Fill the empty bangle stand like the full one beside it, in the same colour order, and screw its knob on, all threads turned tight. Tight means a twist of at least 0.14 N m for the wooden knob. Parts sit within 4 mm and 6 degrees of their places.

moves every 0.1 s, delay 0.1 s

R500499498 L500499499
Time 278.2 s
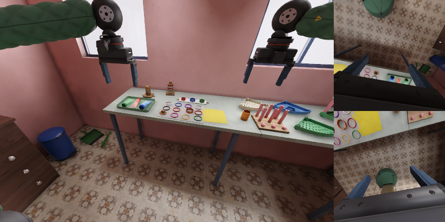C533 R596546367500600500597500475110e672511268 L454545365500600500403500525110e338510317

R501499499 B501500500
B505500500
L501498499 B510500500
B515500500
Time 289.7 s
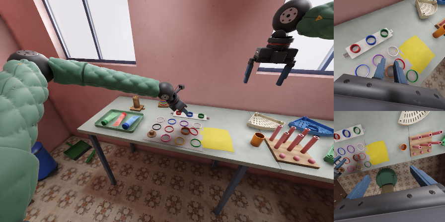C534 R596546367500600500597500475110e672511267 L528603400557577530547500412023e377527358

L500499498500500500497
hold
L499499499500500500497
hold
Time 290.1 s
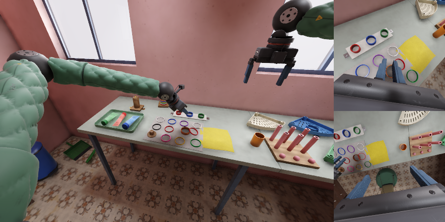C534 R596546367500600500597500475110e672511267 L528603400557577530547500412017e377527358

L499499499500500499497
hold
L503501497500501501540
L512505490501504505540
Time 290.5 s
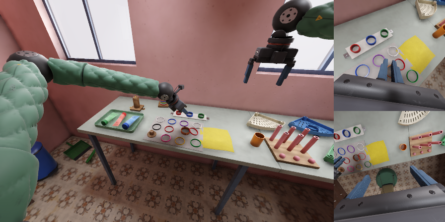C534 R596546367500600500597500475110e672511267 L528604400557576530547500412011e377527358

L521511484502507509540
L524516481502508512540
L523518482502508514530e548489517
L521520483502507514500e549489516
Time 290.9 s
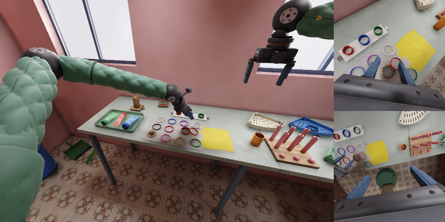C534 R596546367500600500597500475110e672511268 L535608395551582527539506408051e388525362

L517521486502506514500e548491514
L510522490501504512500
L505518494501502509500
L501510497
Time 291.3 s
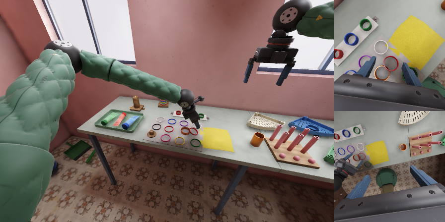C534 R596546367500600500597500475110e671511267 L542617390536590525529515405072e404520367

hold
hold
hold
L500499499
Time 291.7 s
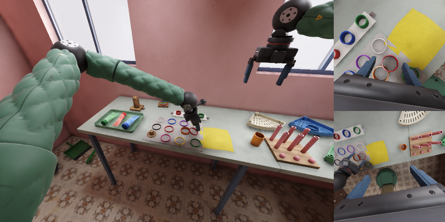C534 R596546367500600500597500475110e671511267 L543620389533591526528517405072e408520368

hold
L500499499
hold
hold
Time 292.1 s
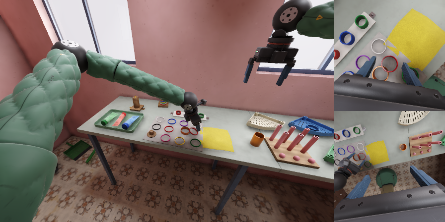C534 R596546367500600500597500475110e671511267 L543620389533591526528517405072e408520368

L499510499
L499520499499500499500
L499526499
L498522500
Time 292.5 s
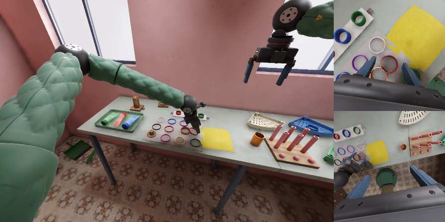C533 R596546367500600500597500475110e671511268 L543626389534591525528516405072e409523369

L498514499
L499506499
hold
hold
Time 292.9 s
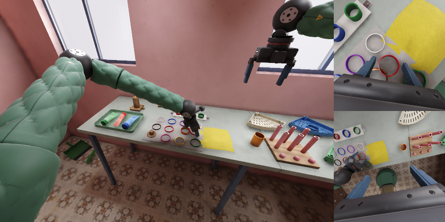C534 R596546367500600500597500475110e671511267 L543631389534591525528516405072e409527370

L499498499500500500484
hold
hold
hold
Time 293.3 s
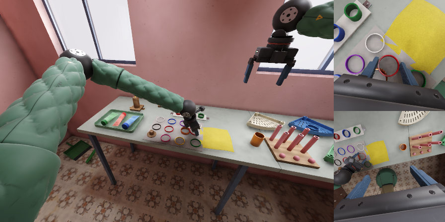C534 R596546367500600500597500475110e671511267 L543631389534591525528516405059e409527370

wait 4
L498498499
hold
hold
hold
L498483500501500500497e501491498
L496466501e496483495
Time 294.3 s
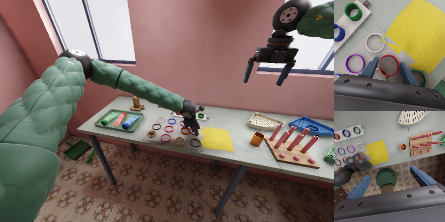C534 R596546367500600500597500475110e671511267 L543631389534591525528516405059e409527370

L490450506501498498500e483479490
L480445513500495495500e470482486
L466450524501491492500
L454460533501489489497
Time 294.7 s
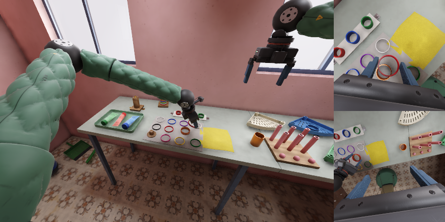C534 R596546367500600500597500475110e671511267 L539614392535590527531516406059e401518366

L445475539500487487500e439517479
L442486542500485486500e442522478
L441494543500485487500e448524478
L440497543499484489500e452525478
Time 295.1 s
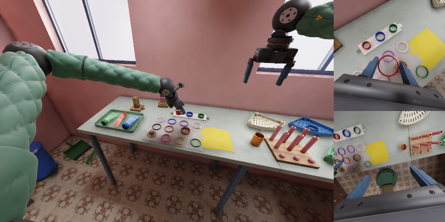C534 R596546367500600500597500475110e672511268 L519603407545583534550509414059e377522356

L439498543499484491500e462521480
L441498542500484494500e471516483
L441498542501485497500e478512486
L440498543500485499500e484509489
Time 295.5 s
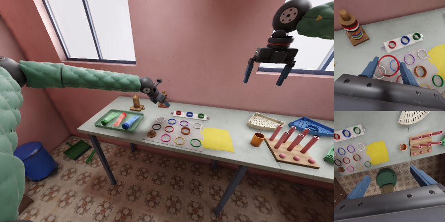C534 R596546367500600500597500475110e672511267 L494602426547577544568500427059e358530346

L440499543500484500500e487508491
L441499541500484501500e491508494
L441498541501484501500e494506496
L442497541501484500500e497504498
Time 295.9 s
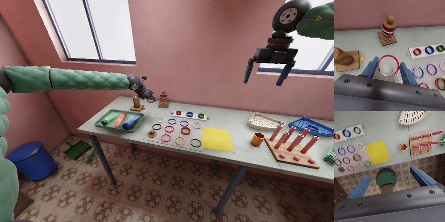C534 R596546367500600500597500475110e672511268 L469603444536577553583500444059e350533339

L443497540500485500500e499504500
L444498539500485501500e502504503
L456498530500488501500e504504505
L468498522501491501500e506502506
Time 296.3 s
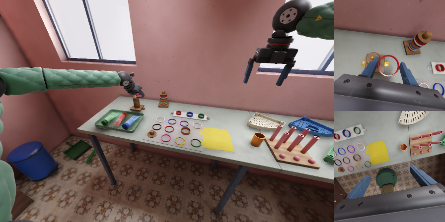C534 R596546367500600500597500475110e672511267 L445602461524577559593499463059e347535337

L484497511
hold
L501497499500500500500
hold
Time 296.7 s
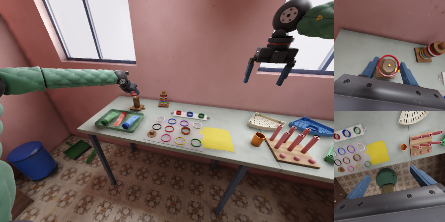C534 R596546367500600500597500475110e672511267 L437602468519577562596500470059e347535336

hold
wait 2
L502497498
L503497498
hold
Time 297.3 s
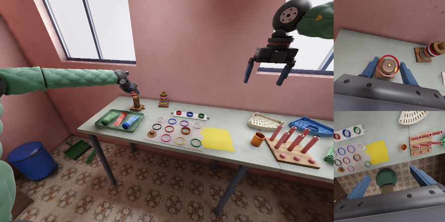C534 R596546367500600500597500475110e672511267 L437602467519577561596500470059e347535337

hold
hold
L501511499
L502524500
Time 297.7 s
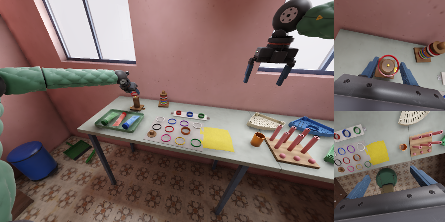C534 R596546367500600500597500475110e672511267 L437602467519577561596500470059e347535337

L502533500
L501535499e510511512
L500535498
L501534498
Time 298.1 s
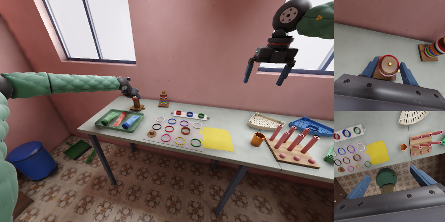C534 R596546367500600500597500475110e672511267 L438615468519577561596500470059e348539339

L501532498
L501526499
L500516499
L500505499501500500513
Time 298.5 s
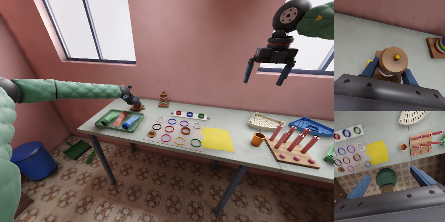C534 R596546367500600500597500475110e672511267 L438628468519577561596500470059e350544341

hold
L501498498
hold
hold
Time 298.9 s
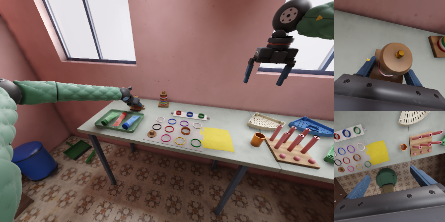C534 R596546367500600500597500475110e672511267 L438630468519576562596500470072e350545341

hold
L498486489e499493498
L495472478e490490489
L497461467
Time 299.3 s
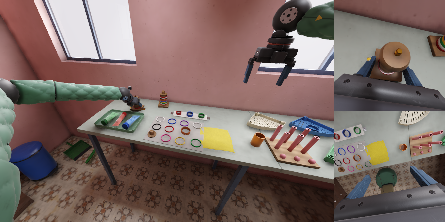C534 R596546367500600500597500475110e672511267 L437627465519576562596500470072e349544340

L505461461499500500500
L526470459498501501500
L547483461497502501500e512491511
L562494463497502501500e524489523
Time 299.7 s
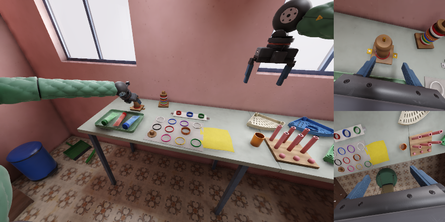C533 R596546367500600500597500475110e673511268 L443614450519577561595500470072e342540333

L564497466497502501500e531488528
L565499465497502501500e534490530
L562501466497502501500e535493530
L558505467497502501500e537495530
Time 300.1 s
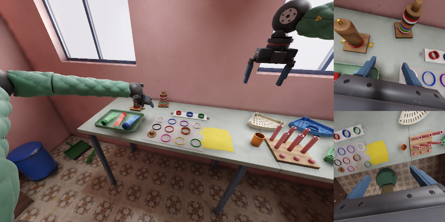C534 R596546367500600500597500475110e672511267 L468614436519580557594500467072e350535340

L552511470497502501500e538496529
L539517478498502500500
L524520487
L510514494
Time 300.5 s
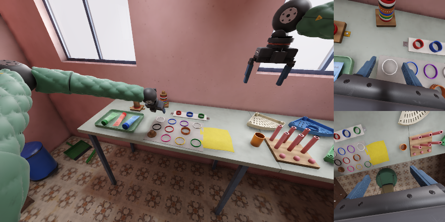C534 R596546367500600500597500475110e672511268 L487620426520582554594500465072e363534351

L503504497
L499498499500500500500
hold
L500500499
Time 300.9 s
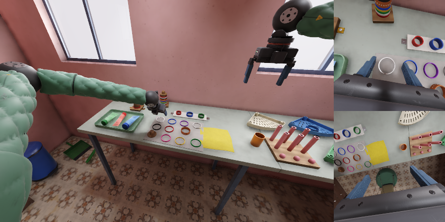C534 R596546367500600500597500475110e672511267 L489622425520582554594500465072e365535352

L500509500
L500519501
L499524500
L499523499
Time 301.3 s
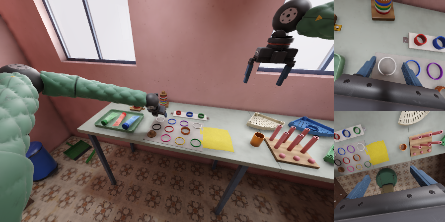C534 R596546367500600500597500475110e672511268 L489628425520582554594500465072e366537353

L500514499
L500506499
hold
hold
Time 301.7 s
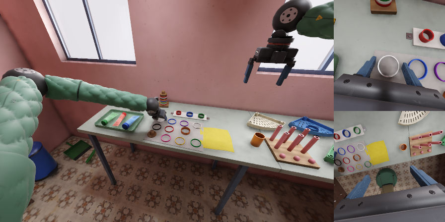C534 R596546367500600500597500475110e672511267 L488633425520582554594500465072e367541354

L500498499500500500484
hold
hold
hold
hold
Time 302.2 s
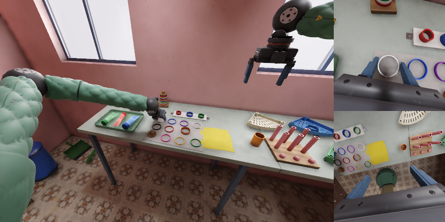C534 R596546367500600500597500475110e672511267 L488633425520582554594500465059e367541354

hold
hold
hold
L499499499
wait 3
L499483499
L498465500e502483498
L493447505
